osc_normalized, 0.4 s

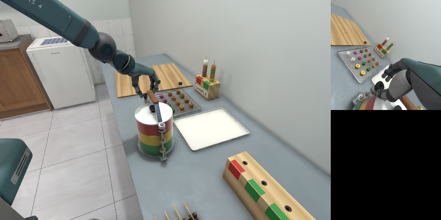R 246 -493 1055, 4 -8 -100, 32 -94 9, 33, tips 15 23 124, 23 71 126, 6 71 125. Base. Camera -329 -410 1382, 78 -21 -58, -28 -96 -2

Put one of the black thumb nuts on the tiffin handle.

[0.146, -0.042, 0.021, 0.098, 0.047, 0.072, 0.31, 0.000, 0.000, 0.000, 0.000, 0.000, 0.000, 0.000, 0.000, 0.000, 0.000, 0.000, 0.000]
